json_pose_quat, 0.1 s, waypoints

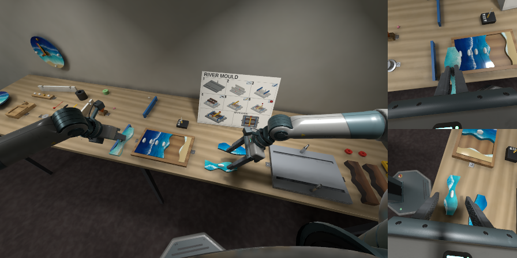R 452 -230 90, 13 46 -88, 96 -26 1, 76. L 607 245 148, 45 -18 -88, -37 -93 0, 12. Base. Camera 132 -13 699, 65 -10 -76, -16 -99 0
{"right": {"position": [0.452, -0.230, 0.090], "rotation": [0.147, -0.770, -0.588, -0.199], "gripper": 0.076}, "left": {"position": [0.607, 0.245, 0.148], "rotation": [0.046, 0.951, -0.182, 0.245], "gripper": 0.012}, "base": [0.000, 0.000, 0.000]}

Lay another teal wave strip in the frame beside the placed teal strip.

{"right": {"position": [0.454, -0.220, 0.080], "gripper": 0.052}, "left": {"position": [0.607, 0.246, 0.148], "rotation": [0.049, 0.951, -0.181, 0.245], "gripper": 0.000}}
